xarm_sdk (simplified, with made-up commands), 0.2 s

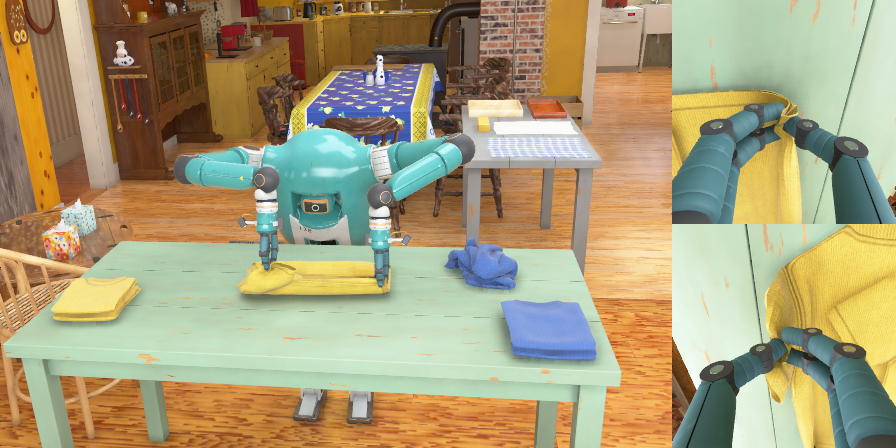R 593 -62 881, 25 -1 -97, -97 1 -25, 0, tips 0 -6 142, 12 6 144, -12 6 144. L 564 247 824, 25 1 -97, 97 -1 25, 0, tips 0 7 143, 12 -7 144, -12 -6 144. Base. Camera 2310 417 1661, -92 -15 -35, -15 99 -4
right.set_servo_cartesian([593.2, -61.8, 880.7, -165.4, -0.3, -90.5])
right.set_gripper_position(0)
right.move_thumb(0.0, -5.9, 142.4)
right.move_index(11.5, 5.7, 144.3)
right.move_middle(-11.5, 5.9, 144.3)
left.set_servo_cartesian([564.4, 246.8, 824.1, 165.3, -0.5, 89.8])
left.set_gripper_position(0)
left.move_thumb(0.0, 6.6, 143.1)
left.move_index(11.5, -7.0, 144.2)
left.move_middle(-11.5, -6.3, 144.2)
base.move(0.0, 0.0, 0.0)

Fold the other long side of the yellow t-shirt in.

right.set_servo_cartesian([573.8, -60.7, 883.8, -163.6, -0.1, -90.5])
right.move_thumb(0.0, 9.2, 133.8)
right.move_index(11.5, -6.8, 138.3)
right.move_middle(-11.5, -6.2, 138.7)
left.set_servo_cartesian([558.3, 246.8, 825.3, 161.9, -0.5, 89.8])
left.move_thumb(0.0, -10.2, 133.2)
left.move_index(11.5, 5.6, 138.3)
left.move_middle(-11.5, 5.4, 138.2)
base.move(-0.1, 0.2, 0.0)
